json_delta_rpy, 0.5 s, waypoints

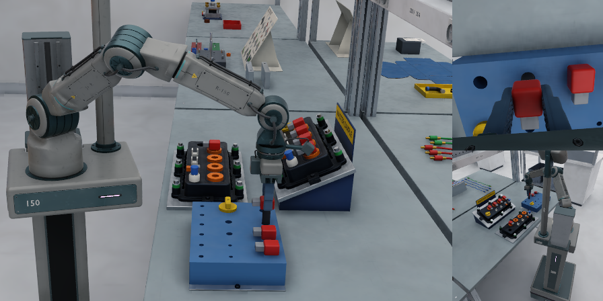R 449 476 117, 0 0 -100, 97 -25 0, 29. Base. Camera 1747 -28 780, -89 27 -36, 28 96 3

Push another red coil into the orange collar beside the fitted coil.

{"arm": {"position": {"x": -83.1, "y": -3.8, "z": 50.9}, "rotation": {"roll": 0.1, "pitch": 0.2, "yaw": 0.3}, "grip": 0.16}}
